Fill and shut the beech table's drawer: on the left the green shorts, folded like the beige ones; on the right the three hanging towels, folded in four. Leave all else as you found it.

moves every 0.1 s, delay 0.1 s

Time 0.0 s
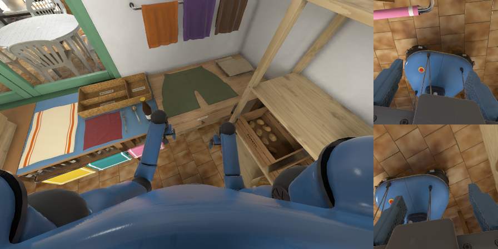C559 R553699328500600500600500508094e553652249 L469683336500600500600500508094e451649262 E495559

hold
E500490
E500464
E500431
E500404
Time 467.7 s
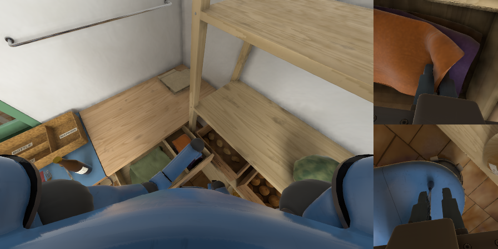C558 R549772277500600510600500499021e559650224 L511715322493599510559512420011e460650258 E500558

L501502498
L501499499499500499532
L502498497
L504497494
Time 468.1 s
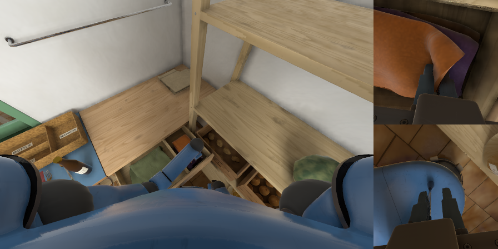C558 R549772277500600510600500499021e559650224 L511715321495600508559509420014e460650259 E500558

L505497493
L504496494
L503493495
L503490496
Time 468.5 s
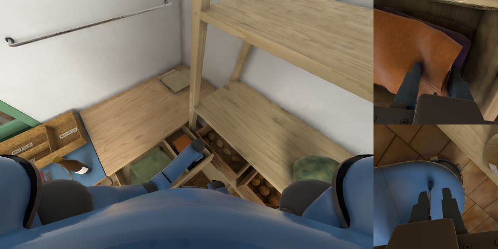C558 R549772277500600510600500499021e559650224 L513714319495600507559509420042e460650258 E500558

L502487497
L502483498
L502480498501499501500
L501478499503499503500
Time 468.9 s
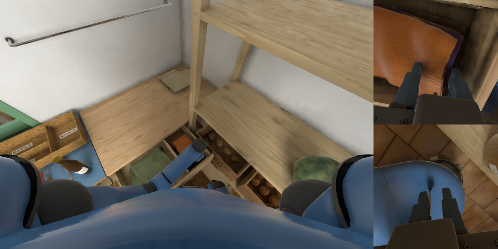C558 R549772277500600510600500499021e559650224 L514708317495600507559509420042e459650257 E500558

L499477502505500504500
L496476506507500505500
L490477510507500506500
L486480514507500506500
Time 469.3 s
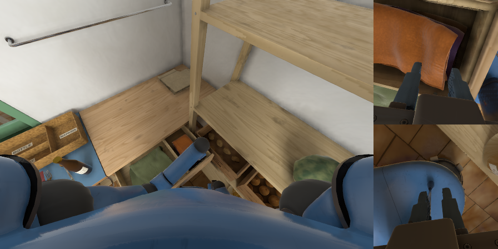C558 R549772277500600510600500499021e559650224 L514698318490598514559518421042e460650257 E500558

L485486514506500505500
L487491512505500504500
L492496506503500503500
L498499502
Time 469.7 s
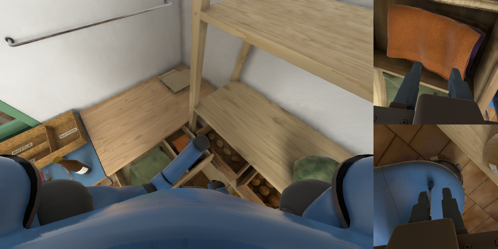C558 R549772277500600510600500499021e559650224 L508691324483596523558529424042e460650257 E500558

hold
hold
R499495501501499500497 L495496501501500500500
R497490502501497500496 L490492502502500501506
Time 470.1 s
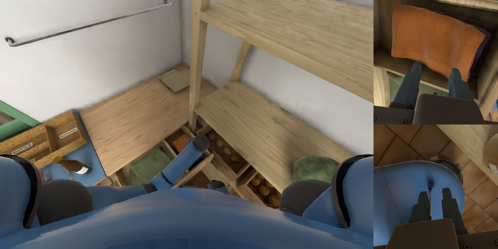C558 R549772277500600510600500499021e559650224 L507691324481595524557531424042e460650257 E500558

R495485503502496500500 L484488503503500502500
R493480503503495500497 L479484504503500503511
R492476505504493501500 L474481505504500503500
R492475506504492501497 L470480506505500503516
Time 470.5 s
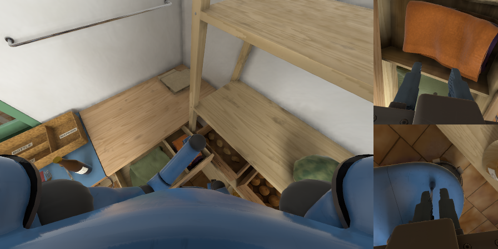C558 R547765278499599513600500505014e561648219 L501686326479594528556535425042e457651255 E500558

R492474505504492500500 L468480506505500504500
R492475505504492500500 L468482505504500504504
R492476505503493501500 L468485504504500503500
R492477504503493501500 L467488503503500503503
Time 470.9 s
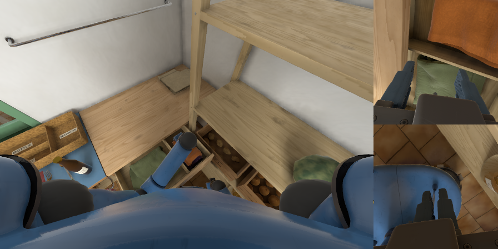C558 R544754281497598519598500517011e566645212 L487678328475591534554543427062e452652251 E500558

R493477503503494501500 L466489503503500503500
R493478504503494501497 L466489503502500502503
R493479503503494501500 L465490502502500501500
R494479503503494501496 L465491501502499501503
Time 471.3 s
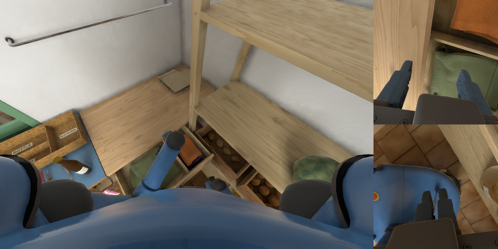C558 R541745282494597522597500526011e570643207 L474673329472588538553547429068e447652246 E500558

R494479502502494501500 L465491501502499502500
R494480503502494501500 L464492501502500502503
R494481503503495501500 L464492501502500502500
R494481503503495501495 L464493500502500502503
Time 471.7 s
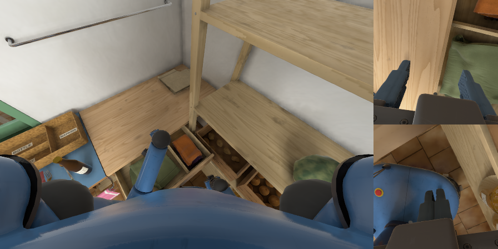C558 R538735284490596525593501536004e572641204 L456669330471587540552550431074e445652240 E500558

R494482503503494501500 L464493500
R494483503503494501500 L464494500501500502503
R494484504502494501500 L463495501502500502500
R494485505502494501500 L464496500502499502504
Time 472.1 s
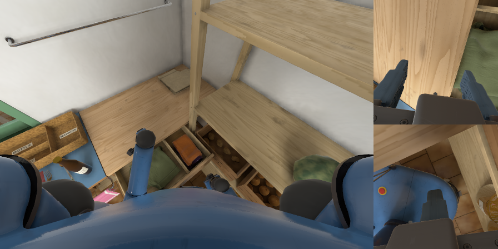C558 R535727285486595529590500544000e575639202 L440666331469585542551552432080e445651236 E500558

R495486505503495501500 L464496500
R494487505503496502500 L464496500501500501503
R494488506502496502500 L464496500
R494488506502496501500 L464496499501500501503
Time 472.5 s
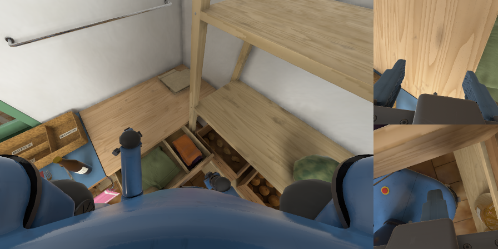C558 R533720287482593531586500551000e575638201 L424664331467584544550555433087e448651234 E500558

R494489507502496501500 L464497499
R494490507502495502500 L465497499501500501503
R495491507502496502500 L468498499501500501500
R495493506502497501500 L472498499501499501500
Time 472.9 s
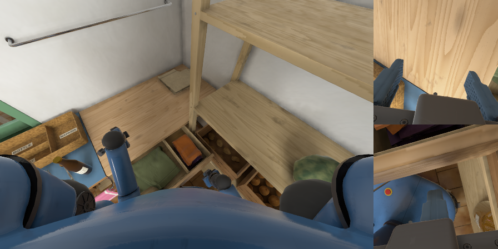C558 R530715290477592532582500557000e573638201 L408663330467583545549556433093e450652237 E500558

R496495504501498501500 L479499499501499501500
R498497503501498501500 L486499500
R499498502 L493499500
hold
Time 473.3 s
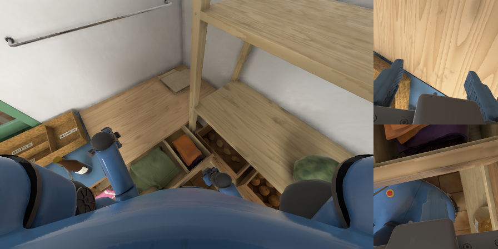C558 R529713292475591533580500559000e572639201 L399662330466582546549557434093e450652240 E500558

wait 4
R500500499
hold
hold
hold
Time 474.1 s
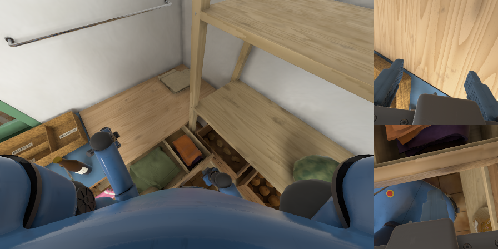C558 R528713292475591534580500560000e572639201 L398662330466582546549557434093e449652240 E500558

R498500502
R496500505501500501500
R493500509502499501500
R491500513502499502500
R489500515503499502500
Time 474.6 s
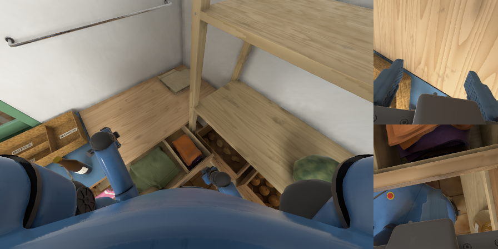C558 R527713294474590535580500560000e572640203 L398662330466582546549557434093e449652240 E500558

R487500517503499502500
R485500519503500503500
R484500521504500503500
R484500521504500503500
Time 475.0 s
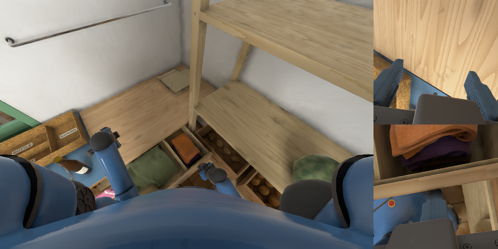C558 R521713301470588538579500561000e571643209 L398662330466582546549557435093e449652241 E500558

R484500521504500503500 L499501501
R484500521504500503500
R484499520504500503500
R484499520504500503500
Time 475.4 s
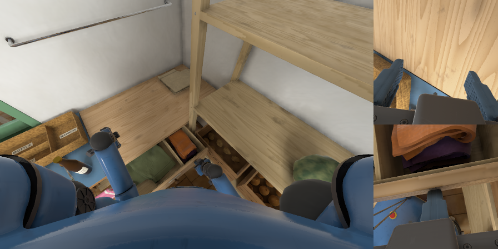C558 R516714309467584542579500561000e570646215 L398662330466582546549557434093e449652241 E500558

R484499521504500503500
R484499521504500503500
R484499521504500503500
R484499521504500503500
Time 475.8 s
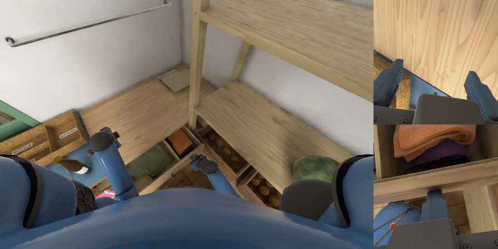C558 R510714317464581546579500561000e567648221 L398662330466582546549557434093e449652241 E500558

R484499521504500503500
R484499520504500503500
R484499520504500503500
R484499521504500503500
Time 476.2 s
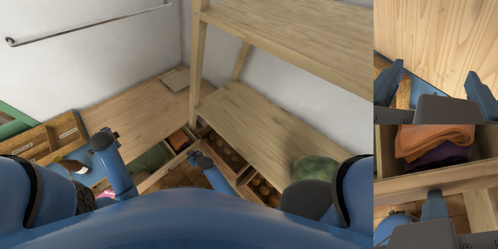C558 R503714324461577550579500561000e564650227 L398662330466582546549557434093e449652241 E500558

R484499521504500503500
R484499521504500503500
R484499520504500503500
R485499520504500503500
